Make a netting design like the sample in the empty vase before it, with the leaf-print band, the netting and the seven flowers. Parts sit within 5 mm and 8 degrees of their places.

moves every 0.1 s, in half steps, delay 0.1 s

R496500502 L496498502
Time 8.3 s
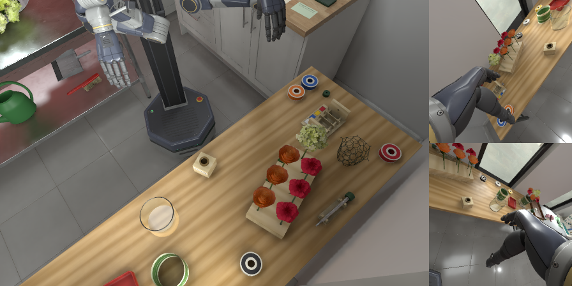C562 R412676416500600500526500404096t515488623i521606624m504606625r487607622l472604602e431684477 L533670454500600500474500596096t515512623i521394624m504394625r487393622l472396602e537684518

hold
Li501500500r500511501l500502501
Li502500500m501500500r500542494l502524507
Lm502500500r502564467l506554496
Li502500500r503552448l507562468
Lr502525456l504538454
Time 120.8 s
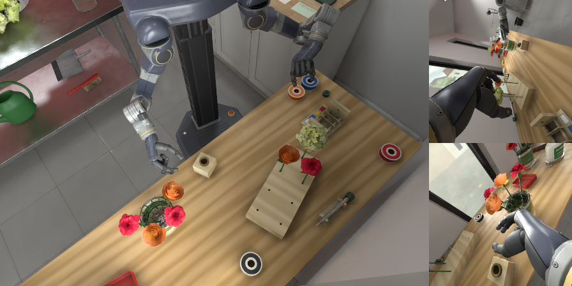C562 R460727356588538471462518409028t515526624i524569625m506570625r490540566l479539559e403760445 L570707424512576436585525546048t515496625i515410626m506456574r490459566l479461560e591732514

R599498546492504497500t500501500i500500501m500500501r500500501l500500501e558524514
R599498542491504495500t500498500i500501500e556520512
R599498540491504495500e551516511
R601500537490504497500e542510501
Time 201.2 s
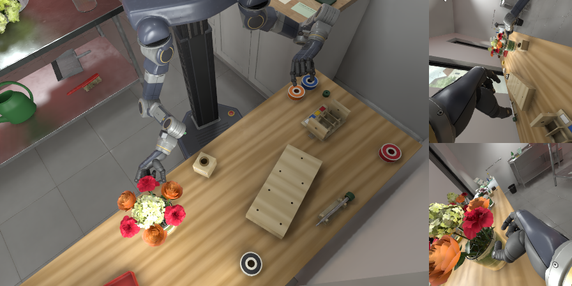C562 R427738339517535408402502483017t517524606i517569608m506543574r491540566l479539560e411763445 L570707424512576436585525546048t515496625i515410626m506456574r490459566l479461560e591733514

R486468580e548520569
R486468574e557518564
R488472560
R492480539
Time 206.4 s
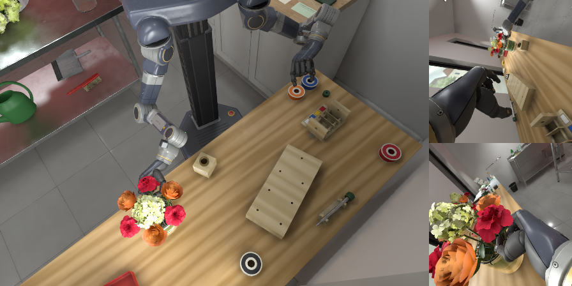C562 R431737323517532407401505484000t517535607i519553608m507543574r490540566l479539559e406757429 L570707424512576436585525546048t515496625i515410626m506456574r490459566l479461560e591733514

Rt501504498i501495498m500500497r500500497
Rm500500497r500500497l500500498
Rm500500497r500500497l500500498
Rm500500497r500500497l500500498
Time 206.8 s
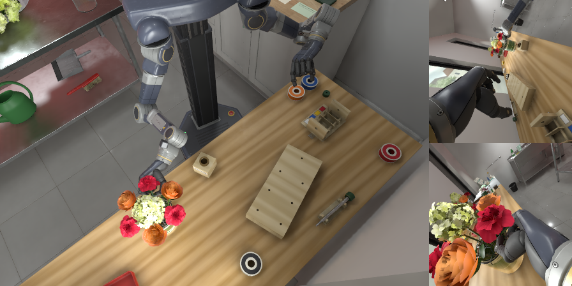C562 R431737323517532407401505484000t517536606i519552608m507544570r490540562l479539556e406757429 L570707424512576436585525546048t515496625i515410626m506456574r490459566l479461560e591733514

Rm500500497l501499500
Rl501499499
hold
Rl501499500
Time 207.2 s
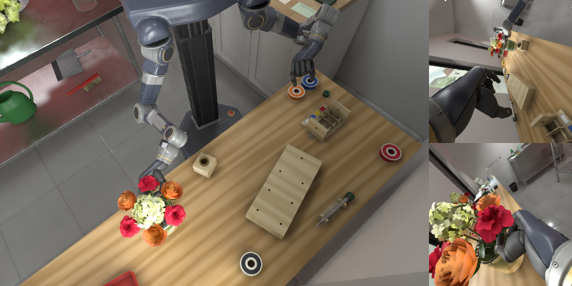C562 R431737323517532407401505484000t518536606i519552608m507544566r491540560l480538555e406757429 L570707424512576436585525546048t515496625i515410626m506456574r490459566l479461560e591733514

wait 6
R496496502
R496494500
R496498500500500502500
hold
R498502502
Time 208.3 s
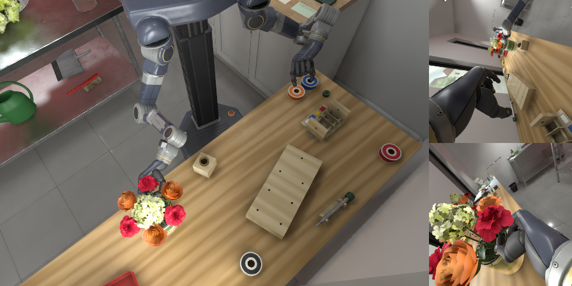C562 R430737323517532407401504483000t518536606i519552608m507544566r491540560l480538555e406756429 L570707424512576436585525546048t515496625i515410626m506456574r490459566l479461560e591733514

hold
R498500502
hold
Rt501503499i501497499
Rt500501500i500499500
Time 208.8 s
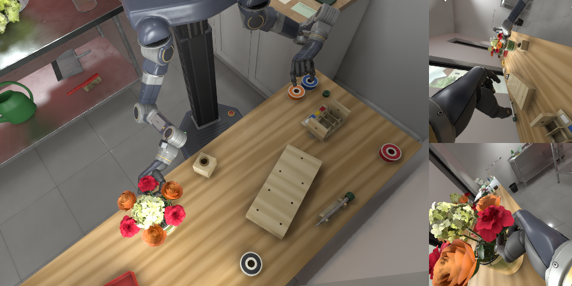C562 R430737323517532407401504483000t518536606i519552608m507544566r491540560l480538555e406757429 L570707424512576436585525546048t515496625i515410626m506456574r490459566l479461560e591733514

Rt500499500i500501500
Rt500498500i500502500
Rt500496500i500503499
Rt500495500i499504499
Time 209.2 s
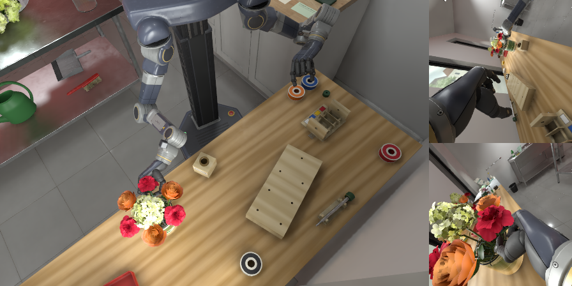C562 R430737323517532407401504483000t518534606i519554608m507544566r491540560l480538555e406757429 L570707424512576436585525546048t515496625i515410626m506456574r490459566l479461560e591733514

Rt499489500i498514499m500500504r500500502l500500501
Rt499492501i498514500m500500506r500501503l500501503
Rt500496500m500500506r500501503l500500502
Rr499501503
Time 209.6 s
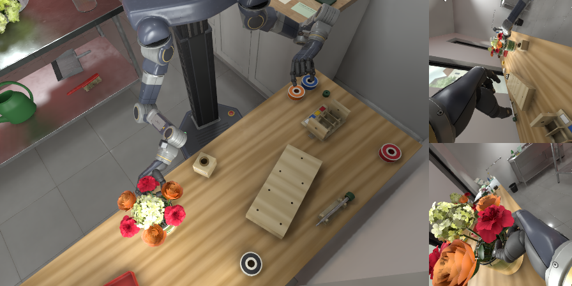C562 R430737323517532407401504483016t517524607i517567608m507543571r491540562l479538557e406757429 L570707424512576436585525546048t515496625i515410626m506456574r490459566l479461560e591733514

Rm499500502r499500502l500500501
Rr500500502
Rr500500502
Rm500500501l500501501
R498500504
R496504517
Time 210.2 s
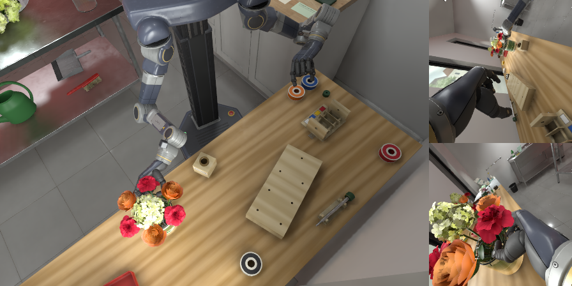C562 R430737323517532407401504483017t517525606i517569608m506543574r490540565l479539559e406757429 L570707424512576436585525546048t515496625i515410626m506456574r490459566l479461560e591733514

R493508531l500500501
R493510545
R492510553e512522555
R490498557
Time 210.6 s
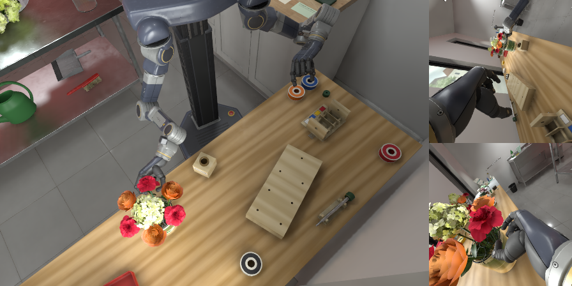C562 R429740332517532407401504484017t517525606i517569608m506543574r490540566l478539560e408761439 L570707424512576436585525546048t515496625i515410626m506456574r490459566l479461560e591733514

R489486562
R486476572
R484470580e550520569
R486468574e559516564
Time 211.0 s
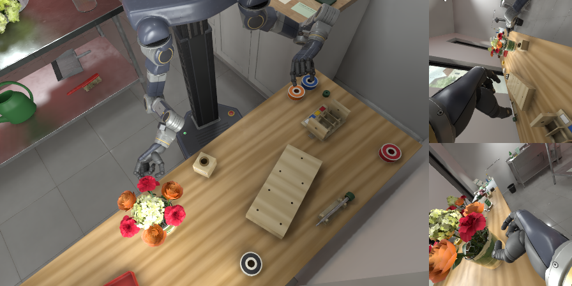C562 R426735347517532407401504483017t517525606i517569608m506543574r490540566l478539560e417766454 L570707424512576436585525546048t515496625i515410626m506456574r490459566l479461560e591733514

R488472560e574512556
R492480541e571506541
R495486527e551500527
R496494515e526498513
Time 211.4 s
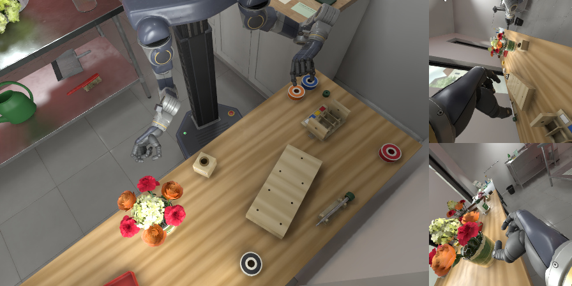C562 R424730356517532407401504483017t517525606i517569608m506543574r490540566l478539560e431768464 L570707424512576436585525546048t515496625i515410626m506456574r490459566l479461560e591732514

Re506498503
hold
R498500500
hold
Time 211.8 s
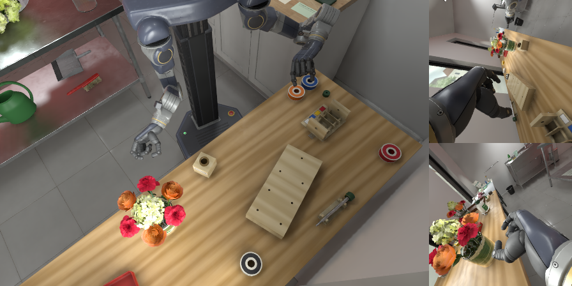C562 R424730357517532407401504483017t517525606i517569608m506543574r490540566l478539560e432768465 L570707424512576436585525546048t515496625i515410626m506456574r490459566l479461560e591733514

hold
hold
hold
hold
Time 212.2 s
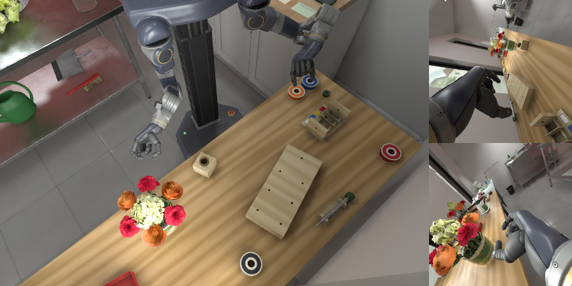C562 R424730357517532407401504484017t517525606i517569608m506543574r490540566l478539560e432768464 L570707424512576436585525546048t515496625i515410626m506456574r490459566l479461560e591733514

hold
hold
hold
hold
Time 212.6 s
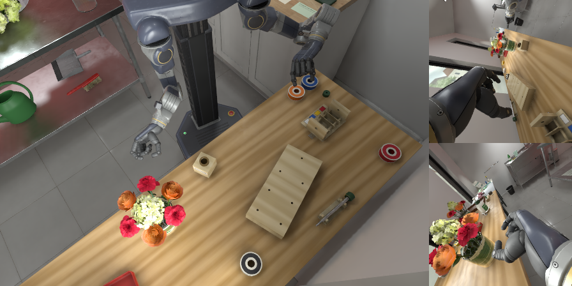C562 R424730357517532407401504483017t517525606i517569608m506543574r490540566l478539560e432768464 L570707424512576436585525546048t515496625i515410626m506456574r490459566l479461560e591733514

done
